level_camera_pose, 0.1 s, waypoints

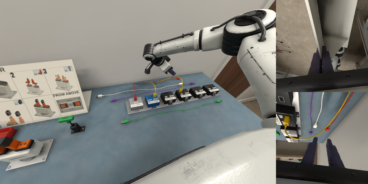R 231 352 532, 67 65 35, -37 -11 92, 28. L -561 524 -341, 53 85 -3, -37 27 89, 3. Base. Head -20 46. Camera 1333, 0 72 70, 100 0 0
R558588383567565535463489592028 L360631165553585497463527589003 B500500500 E500500

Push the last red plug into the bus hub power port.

R560589389570560538455495589028 L360631165553585497462527589000 E501500
